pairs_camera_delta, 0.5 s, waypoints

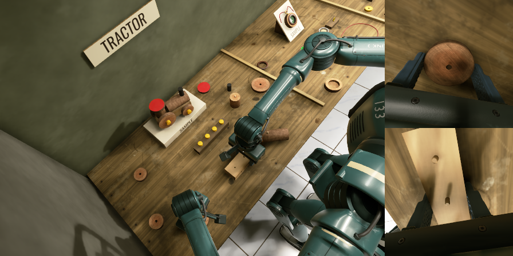R 187 104 848, 16 48 86, -71 -55 44, 47. L 17 291 778, 15 48 86, -51 79 -35, 73. Base. Camera 827, -16 -48 -86

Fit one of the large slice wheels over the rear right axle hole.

R: position x=-1 y=-19 z=-39 rotation rx=-1.3 ry=+2.4 rz=+1.2 grip=-10 | L: position x=+0 y=+0 z=+0 grip=-10 | base forward=+0 left=+0 turn_left=+0.0
